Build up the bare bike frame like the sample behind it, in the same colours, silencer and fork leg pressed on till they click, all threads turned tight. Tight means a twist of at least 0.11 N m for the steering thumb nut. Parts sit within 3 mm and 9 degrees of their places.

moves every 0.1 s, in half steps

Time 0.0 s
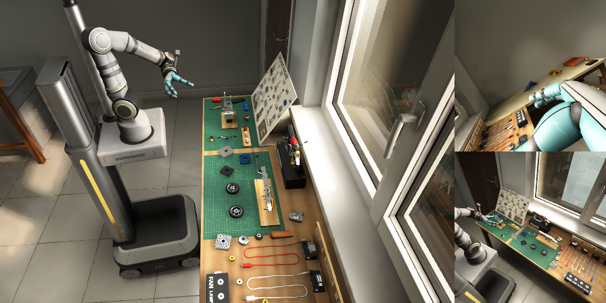C544 R448665515579524443443491418081t513490603i520589604m505590605e377615521

R502500499
hold
Ri501500500
Rm501500500
Ri502500500m502500500
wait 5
B502495500
B505484500
B510469500
B515455500
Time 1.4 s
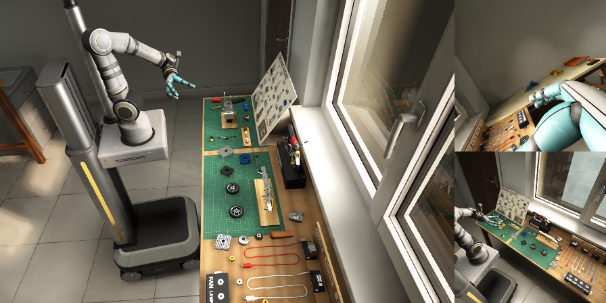C544 R451664510579524443443491418081t513490603i520589604m505590605e380615516

B518448500
B518447500
B516453500
B512464500
B507479500
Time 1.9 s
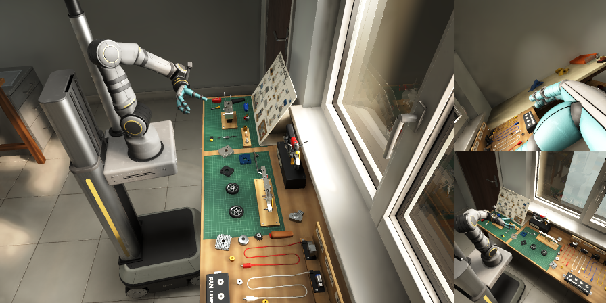C544 R464665486579524443443491418081t513490603i520589604m505590605e393615493

hold
hold
hold
hold
hold
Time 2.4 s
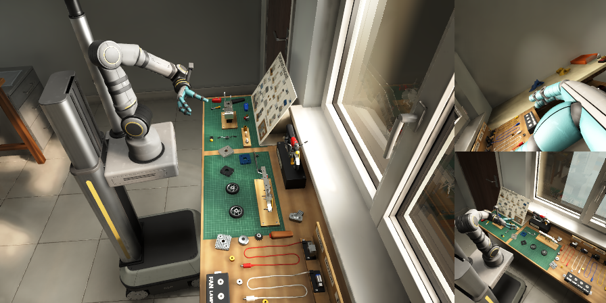C544 R465665485579524443443491418081t513490603i520589604m505590605e394615492

hold
hold
R508492492t500504501i500492501m500495500
R514484483
R526486469501500502500t500504501m500495500
R534494459502500505500t500506500m500495500
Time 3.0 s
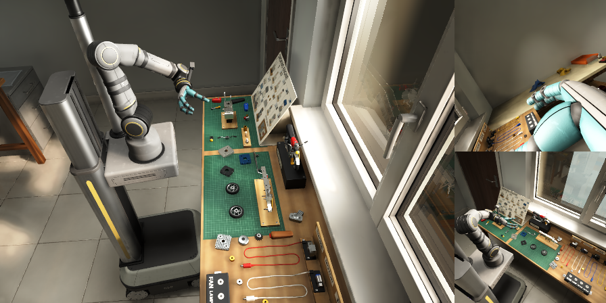C544 R467663483579524443443491418077t513493604i520581605m505585605e392615492

R546510456506496519500t500506501i500498500m500498500
R556520458513492536500t500519502i500491501m500491500
R568534455521488552500t500502500i500499500m500499500
R576542449525486561500t500513501i500494501m500493500
R582552444526480565500t500492499i500505500m500502500
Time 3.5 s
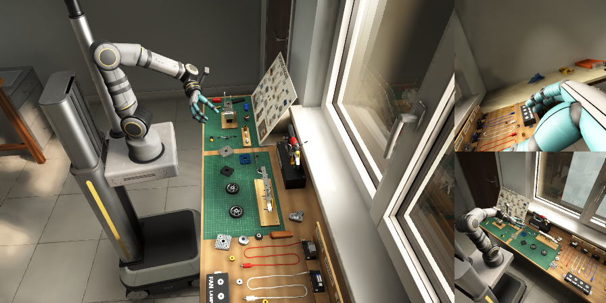C544 R478668474571550451451486414061t513505606i520577606m505579605e395614491

R584556443528476564500
R584560443527472562500i500505499
R586560442528470560500t500496499
R587564440528466558500
R590564436528464553500
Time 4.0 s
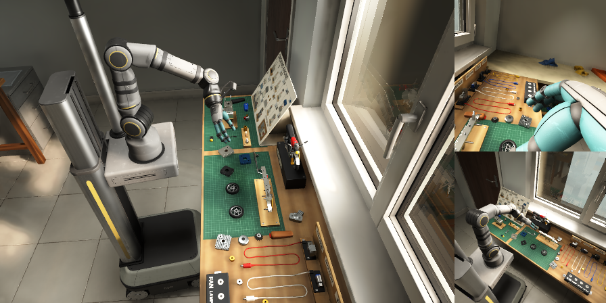C544 R496682462547585476475487404070t513498605i520581605m505580605e408613488

R593566433525460548500
R596566430522456545500
R596568430520452539500
R598568429516450537500
R597568427512448532500
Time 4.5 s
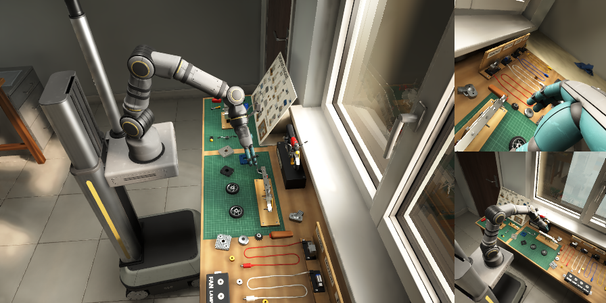C544 R514697449518598502509500400070t513498605i520581605m505580605e430618479

R597566427508444529500
R596566430502442525500
R595566432497438523500
R590564436487436521500
R584560443480434520500
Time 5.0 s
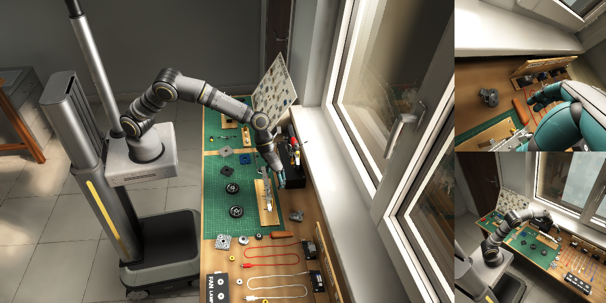C544 R534710434496600505549507413070t513498605i520581605m505580605e449633466

R578556453473432518500
R573556462467430519500
R569556472462430519500
R563558483459432520500
R554564494460440518500
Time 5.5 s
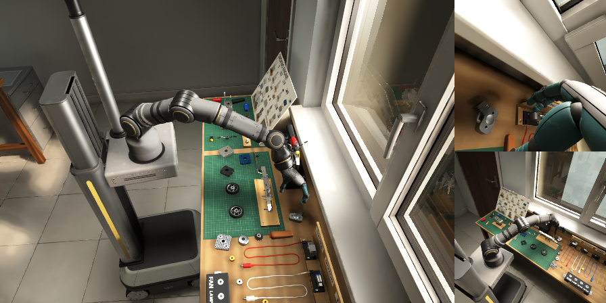C544 R547721424485597480582501443070t513498605i520581605m505580605e460650461

R546570500463450516500
R532574499476468510500
R522570499
R510548498
R504524498499498498500
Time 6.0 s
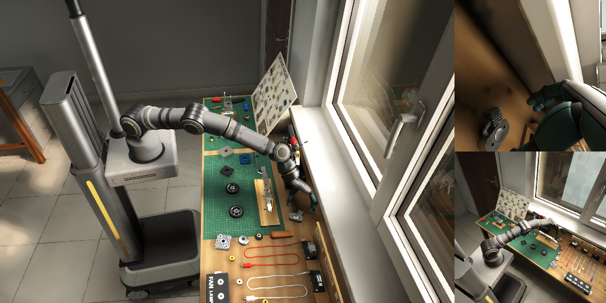C544 R555737423485589457595501468070t513498605i520581605m505580605e466663462

hold
hold
hold
R497506497500502500500t500502500i500497500m500497500
R493516494t500504500i500495500m500495500
